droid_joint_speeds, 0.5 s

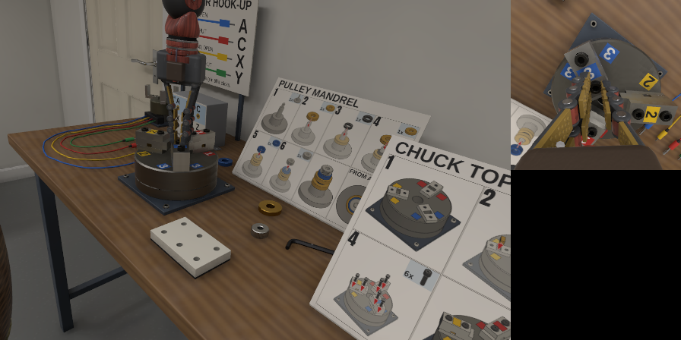R joints 31 7 33 96 0 44 135, 482 -265 151, 0 0 -100, -25 97 1, 13. Torso joints 253. Camera -149 -656 408, 87 28 -41, 35 -93 11

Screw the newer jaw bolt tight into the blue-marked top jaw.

[0.00, 0.00, 0.00, 0.01, 0.00, -0.01, -2.20, 0.78, 0.000]
